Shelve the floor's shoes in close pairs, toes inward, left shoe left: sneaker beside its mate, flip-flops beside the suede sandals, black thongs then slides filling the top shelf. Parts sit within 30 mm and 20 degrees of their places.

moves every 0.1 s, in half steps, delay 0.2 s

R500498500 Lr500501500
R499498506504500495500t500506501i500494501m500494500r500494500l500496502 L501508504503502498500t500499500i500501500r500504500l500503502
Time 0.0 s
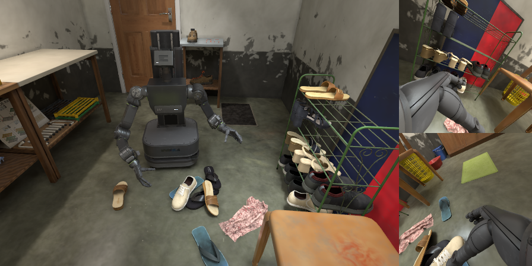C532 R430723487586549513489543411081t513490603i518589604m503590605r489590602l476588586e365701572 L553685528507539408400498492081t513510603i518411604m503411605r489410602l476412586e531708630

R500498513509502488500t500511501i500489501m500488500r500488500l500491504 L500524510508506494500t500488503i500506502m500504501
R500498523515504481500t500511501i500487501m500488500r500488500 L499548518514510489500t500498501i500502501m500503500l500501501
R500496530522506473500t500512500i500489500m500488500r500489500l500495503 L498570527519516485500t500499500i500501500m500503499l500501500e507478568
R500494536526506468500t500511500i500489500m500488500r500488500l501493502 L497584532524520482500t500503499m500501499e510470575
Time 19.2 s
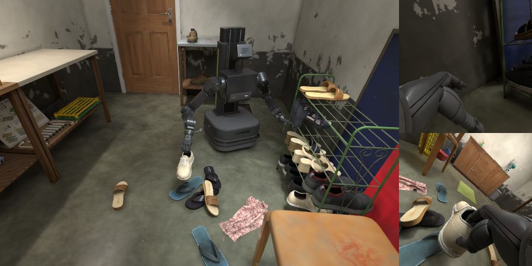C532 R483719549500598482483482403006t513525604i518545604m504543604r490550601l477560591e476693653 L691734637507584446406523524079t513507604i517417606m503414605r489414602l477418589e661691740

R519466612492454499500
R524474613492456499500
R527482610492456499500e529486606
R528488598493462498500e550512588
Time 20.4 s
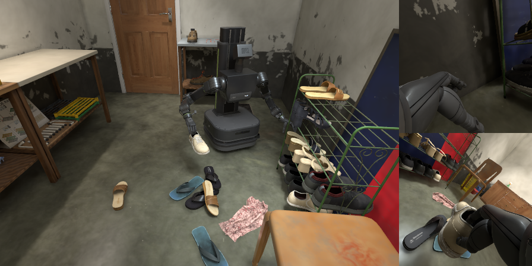C532 R491709589513597478536474410006t513525604i518545604m504543604r490550601l476559591e478685691 L691734637507584446406523524079t513507604i517417606m503414605r489414602l477418589e661691740

hold
B502499503
B510497510
B521493521
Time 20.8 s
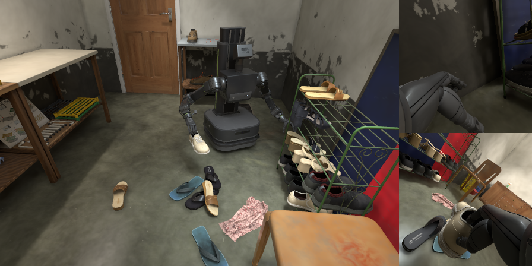C532 R491709589514596477536473411006t513525604i518545604m504543604r490550601l476559591e479686691 L691734637507584446406523524079t513507604i517417606m503414605r489414602l477418589e661691740

Rt501527488i499489495m500495497r500499500l502498500 B532490532
B542487541
B550485549
B556483556
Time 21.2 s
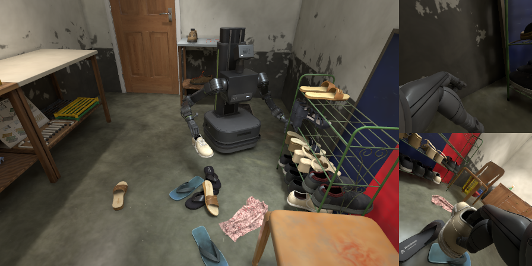C532 R497709576515596477541473413006t513525604i518545604m503543604r490550601l476559592e479686677 L694734635510584447404523518079t513507604i517417606m503414605r489414602l477418589e659691737

B560482560
B562482562
B563482562
B561483561
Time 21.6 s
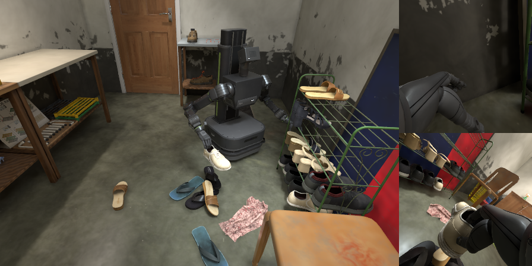C532 R519709540519596480555473421006t513526604i518546604m503543605r490550602l476560592e485686637 L704734630519584449403523502079t513507604i517417606m503414605r489414602l477418589e652691725

B557484557
B551485552
B544486544
Rt501526489i499490496 B535489535
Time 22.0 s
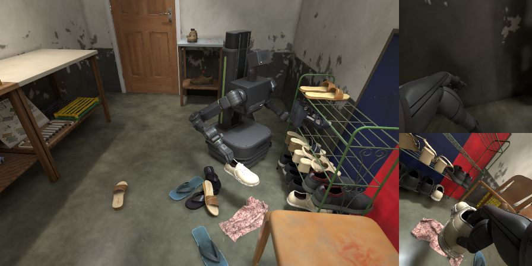C532 R550709504522596484568473432006t513526604i518546604m503543605r490550602l476560592e498686594 L715734627528584454404523484079t513507604i517417606m503414605r489414602l477418589e647691711

B525492524
B513496513
hold
hold
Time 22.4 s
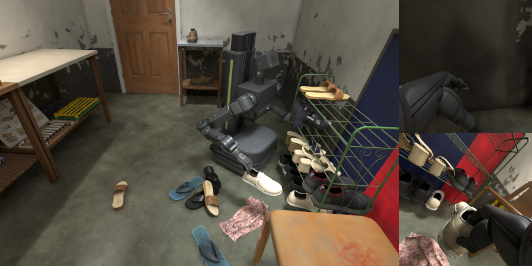C532 R572709486523596487576474440006t513526604i518546604m503543605r490550602l476560592e510686569 L722735627533584457406523474079t513507604i517417606m503414605r489414602l477418589e645691702

hold
hold
R500498500
R500504500e500506500 L500506500e500506500
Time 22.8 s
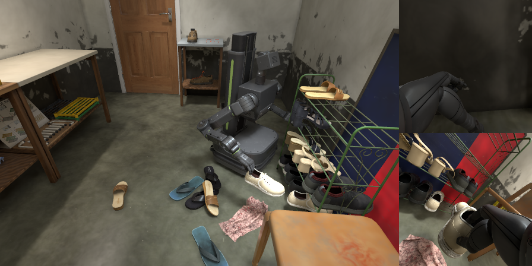C532 R573709485523596487576473441006t513526604i518546604m503543605r490550602l476560592e511686568 L722734627533584457407523473079t513507604i517417606m503414605r489414602l477418589e645691702

R500516500e500518500 L500518500e500518500
R500532500e500534500 L500536500e500536500
R500548500e501548502 L500550500e499548498
R500560500e502556503 L500564500e496556495
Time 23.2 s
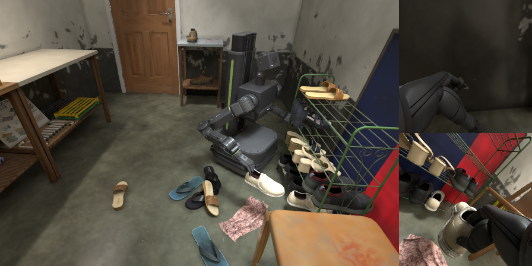C532 R573711485523596487576473441006t513526604i518546604m503543605r490550602l476560592e511686568 L722736627533584457407523473079t513507604i517417606m503414605r489414602l477418589e645692701

R500558500e504556502 L500560500e498556497
R500556500e504556502 L500558500e498554497
R500550500e501554502 L500552500e499552498
R500548500e501554502 L500552500e500552500
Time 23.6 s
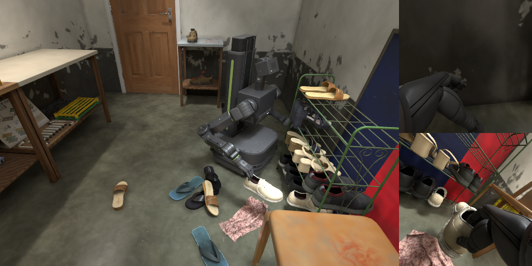C532 R573721485523596487576473441006t513526604i518546604m503543605r490550602l476560592e511695568 L722747627533584457407523473079t513507604i517417606m503414605r489414602l477418589e644701701

R501548502e501554502 L500552500e500552500
R501550502e501554502 L500552500e500552500
R500548500e501554502 L500550500e500552500
R500548500e500554500 L500550500e500552500
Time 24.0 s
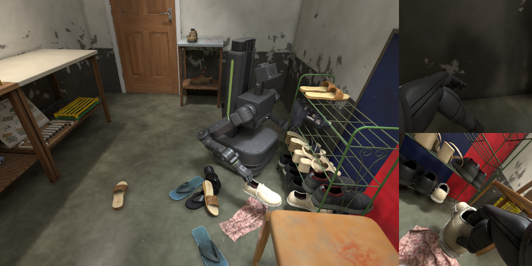C532 R573730485523596487576473441006t513526604i518546604m503543605r490550602l476560592e511704568 L722756627533584457407523473079t513507604i517417606m503414605r489414602l477418589e644710701

R500544500e500554500 L500548500e501550502
R500536500e499550498 L500540500e505546506
R500522500e499536498 L500524500e504530505
Re500518500
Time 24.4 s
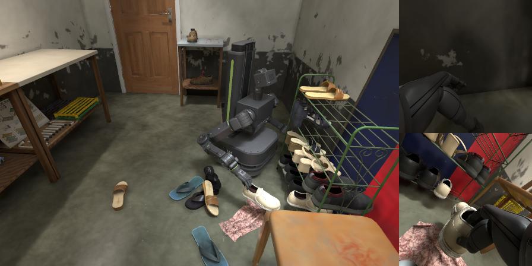C532 R573739485523596487576473441006t513526604i518546604m503543605r490550602l476560592e511714568 L722765627533584457407523473079t513507604i517417606m503414605r489414602l477418589e644720701

hold
hold
R499500498
R495504481498494497500
R493512458496486495500
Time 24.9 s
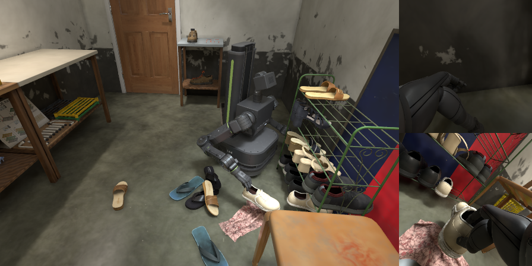C532 R573741485523596487576473441006t513526604i518546604m503543605r490550602l476560592e511718568 L722767627533584457407523473079t513507604i517417606m503414605r489414602l477418589e645724702

R489520433496476495500
R488522419495470494500
R491522403494466495500
R501520393492462493500
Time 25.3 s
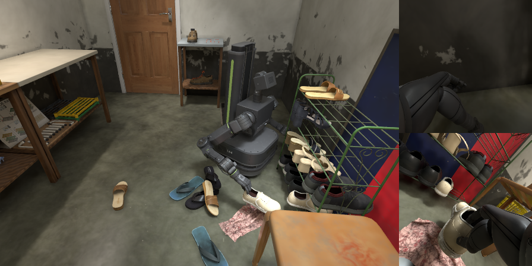C532 R572743479526596488580472446006t513526604i518546604m503543605r490550602l476560592e511718561 L722767627533584457407523473079t513507604i517417606m503414605r489414602l477418589e645724702

R517512391492458493500
R535502395492458493500
R559494406491460495500
R579490419492466496500
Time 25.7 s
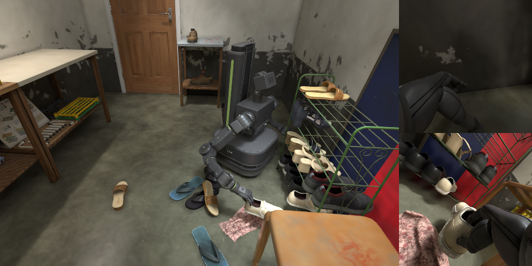C532 R572748461531595492589468467006t513526604i518546604m503543605r490550602l476560592e516718540 L722767627533584457407523473079t513507604i517417606m503414605r489414602l477418589e645724702

R593490441495476496500
R602492459495486496500t501525489i499490497r499498499
R607498475
R609500484
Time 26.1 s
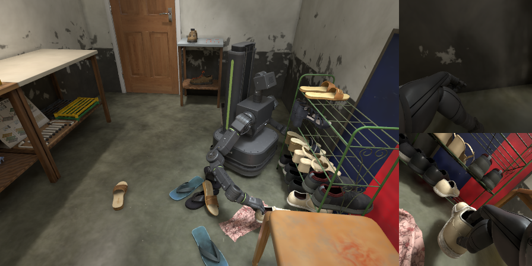C532 R585747447535594497593465488006t513526604i518546604m503543605r490550602l476560592e527714519 L722767627533584457407523473079t513507604i517417606m503414605r489414602l477418589e645724701

R610500488i500487495
R609500491
R605500492
R602498492499500498500
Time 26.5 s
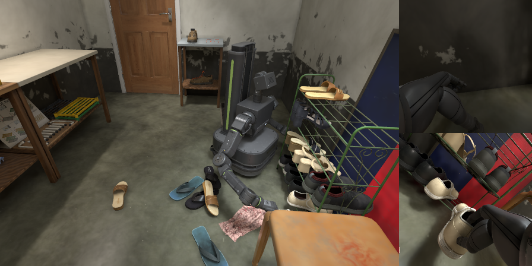C532 R603748443535594497593465491007t513526604i518548605m503543605r489550601l476560592e537715511 L722767627533584457407523473079t513507604i517417606m503414605r489414602l477418589e645724701

R597498491
R594498491500500500500
R589498491
R587496491500502500500
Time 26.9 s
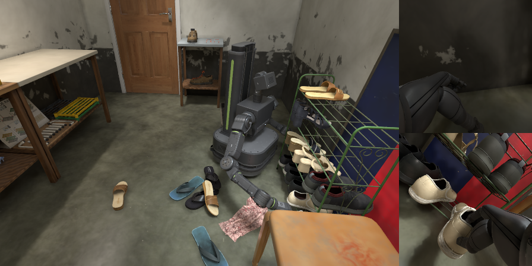C532 R620749441534594496594466491007t513526604i519547605m503543605r489550601l477560592e548716506 L722767627533584457407523473079t513507604i517417606m503414605r489414602l477418589e645724701

R584496491
R581498490498500501500
R567504491
R548510493
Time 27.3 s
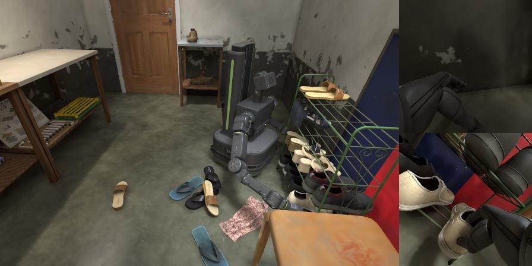C532 R635749439533595497594467490007t513526604i519547605m503543605r489550601l477560592e561717503 L722767627533584457407523473079t513507604i517417606m503414605r489414602l477418589e645724702

R526510498
hold
hold
hold
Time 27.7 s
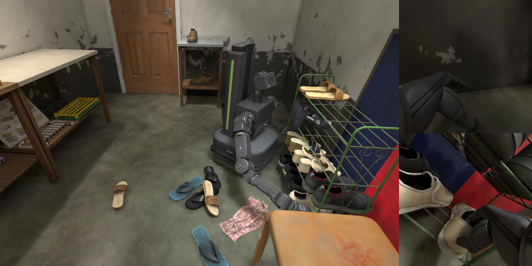C532 R644751438531595497594468491007t513526604i519547605m503543605r489550601l477560592e570716501 L722767627533584457407523473079t513507604i517417606m503414605r489414602l477418589e645724702

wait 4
R498498501500500497500
hold
hold
R501496502
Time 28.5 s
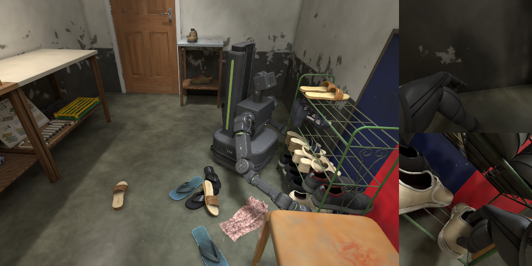C532 R645751438532595497594468491007t513526604i519547605m503543605r489550601l477560592e570716501 L722767627533584457407523473079t513507604i517417606m503414605r489414602l477418589e645724702

Rt502525489i498488495m501495498l500498499
R501498502500500500500t501520493i498491496m501496498r500499500
R500500500t500507498i499497499m500499499l500499500
R498502501t500499500i501501500m500501500r500501500l501500500
Rt500499500i501501500m499501500r500501500l501501500
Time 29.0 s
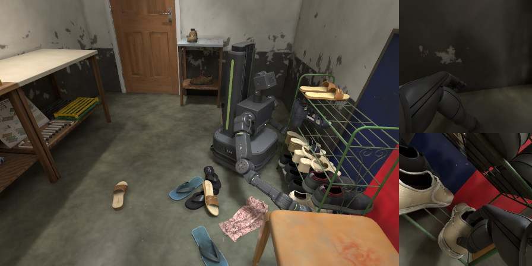C532 R645751438531595497594469491007t513525604i518547604m503543605r489550601l476560591e570716501 L722767627533584457407523473079t513507604i517417606m503414605r489414602l477418589e645724702

Rt500499500i501502500m500502500r500502500l500502500
Rt500498500i500502500m500503500r500503500
Rt500495500i500506500m500507500r500506500l500507501
Rt500490500i500512500m500514500r500512500l499511501
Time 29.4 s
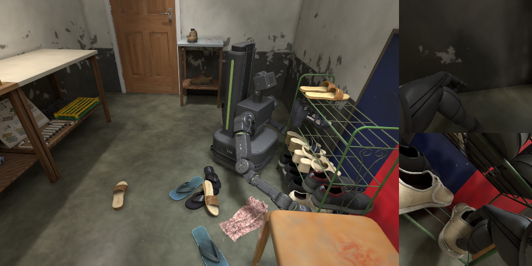C532 R645752438532595497594468491012t512523604i519549605m503545605r490552602l476561591e570716501 L722767627533584457407523473079t513507604i517417606m503414605r489414602l477418589e645724702

R498496501t500493500i499512500r500512500l500511500
R493484501498500491500t500498500i499506500m500508500r500506500l502505499
R486470501498500481500t500503500r500499500l502499500
R474462502497500477500r500496500l501496500
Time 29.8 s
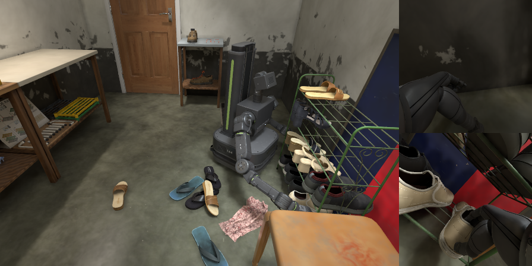C532 R645752438532595497594468491032t512515604i519561605m503559605r490564602l475573592e570716501 L722767627533584457407523473079t513507604i517417606m503414605r489414602l477418589e645724702

R460460503497500477500l500495500e451508512
R435470505499500483500m501500500l500495500e437504516
R412482510500502490500t500499500m501500500l500494500
R395486518502506499500t500499500
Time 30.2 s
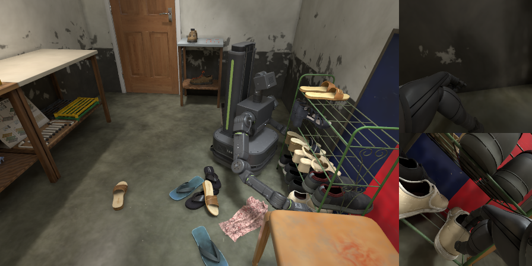C532 R640745439544590496589456491030t512518604i518561605m503561605r490561602l477568592e564718503 L722767627533584457407523473079t513507604i517417606m503414605r489414602l477418589e645724702

R390482527504510502500
R392468543508520507500r500501500
R400454557513528510500
R413440570514534512500
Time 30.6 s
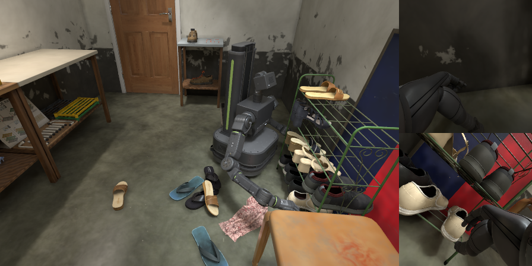C532 R622743442545589494588455486031t512517604i518561605m504561605r490561602l477563592e548718508 L722767627533584457407523473079t513507604i517417606m503414605r489414602l477418589e645724702

R426434578514538515500
R441428587515540516500
R454422591515540519500
R466418597515540519500
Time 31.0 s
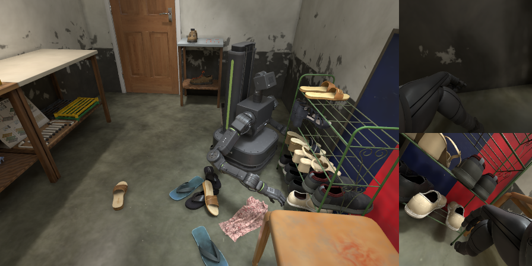C532 R606733453537593493586463465031t512517604i518561605m504561605r490562602l477563592e526712518 L722767627533584457407523473079t513507604i517417606m503414605r489414602l477418589e645724702

R475416598513538520500
R483418596513538520500
R491422590512534519500e481460495
R496436574509528515500e481444485
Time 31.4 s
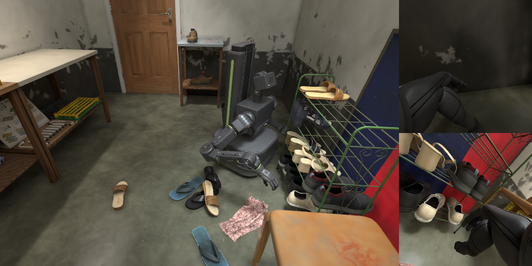C532 R600719470524597493579476443031t512517604i518561605m504561605r490562602l477563592e515707527 L722767627533584457407523473079t513507604i517417606m503414605r489414602l477418589e645724702

R500452556507520512500e485444481
R500472533e490460487
R499486516502506503500e501482492
Re500494497
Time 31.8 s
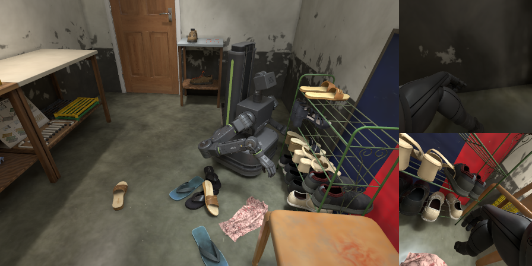C532 R599708483514599495570486430031t512517604i518561605m504561605r490562602l477563592e512700526 L722767627533584457407523473079t513507604i517417606m503414605r489414602l477418589e645724702

hold
hold
hold
B495501498
B485501494
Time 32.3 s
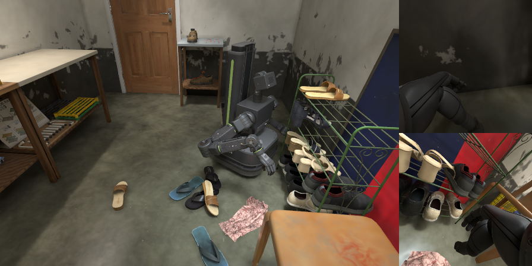C532 R599707484514599495569487429031t512517604i518561605m504561605r490562602l477563592e512697525 L722767627533584457407523473079t513507604i517417606m503414605r489414602l477418589e645724701

B474502489
B465503485
B456505481
B448505478
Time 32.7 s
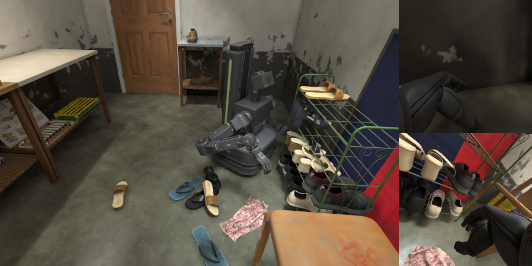C532 R592708488513599495568487428031t512517604i518561605m504561605r490562602l477563592e506697531 L718767629532584457406523475079t513507604i517417606m503414605r489414602l477418589e642724705

B442506475
B438506473
B435507472
B433507471
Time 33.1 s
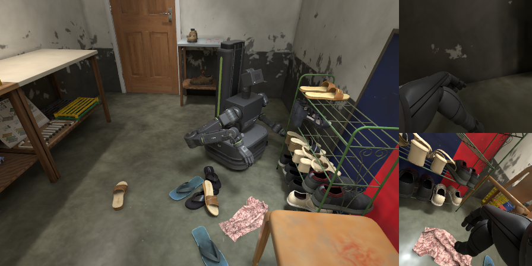C532 R569708504513599494563487423031t512517604i518561605m504561605r490562602l477563592e486697553 L704767637530584455405523481079t513507604i517417606m503414605r489414602l477418589e633724718

B433507471
B435507472
B439507474
B444506476
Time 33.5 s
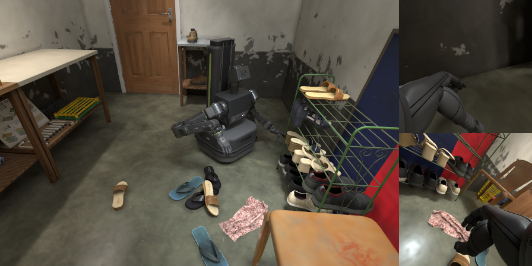C532 R540707529513599493556487418031t512517604i518561605m504561605r490562602l477563592e461697585 L686767649526584452403523489079t513507604i517417606m503414605r489414602l477418589e622724736

B450505479
B458504482
B467503486
B477502490
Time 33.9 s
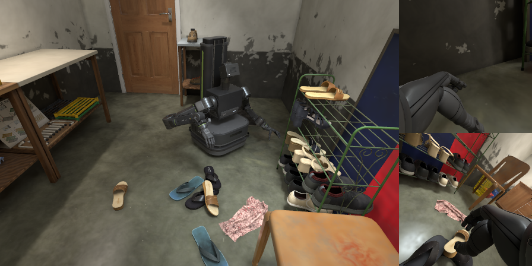C532 R517707552512599492550487414031t512517604i518561605m504561605r490562602l477563592e443697613 L672767661522584450403523497079t513507604i517417606m503414605r489414602l477418589e614724752

B488501494
hold
R502502499
hold
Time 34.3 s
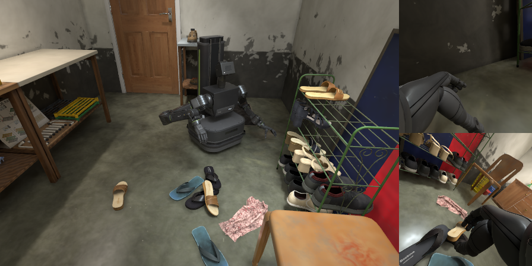C532 R508707562512599491547487413031t512517604i518561605m504561605r490562602l477563592e435697626 L666767666520584449403523500079t513507604i517417606m503414605r489414602l477418589e611724759

hold
hold
R498508481494504502500
R494520459488508504500
R491536433481512508500
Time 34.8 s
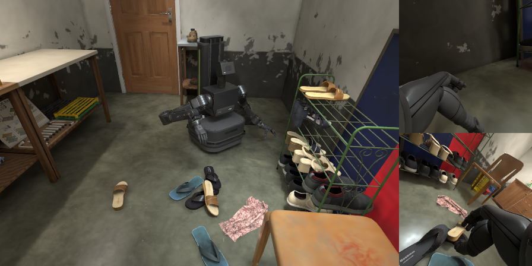C532 R508708562512599492547487413031t512517604i518561605m504561605r490562602l477563592e436697626 L666767666520584450403523500079t513507604i517417606m503414605r489414602l477418589e612724759

R488546416473516508500
R482560408467520510500
R475570408465522510500
R468582416465522510500
